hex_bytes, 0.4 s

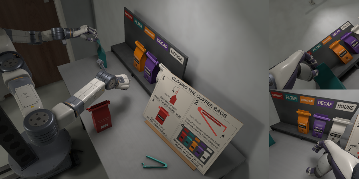R -81 757 789, -24 88 41, 87 0 49, 62, tips 15 8 124, 24 86 126, 6 85 125, -10 40 66, -21 39 60. L -241 673 1124, 71 68 20, -65 74 -18, 6, tips 15 -37 124, 24 -58 125, 6 -58 125, -10 -43 56, -22 -42 51. Base. Camera 891, 1 71 71, 100 -1 0

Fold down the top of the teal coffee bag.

34080C67F58C6AFD705A580080080080080080080080080080080080080080080067F7E3780534B0C58358E80090A8018016F08028006FB80180281184780A81483E800800800
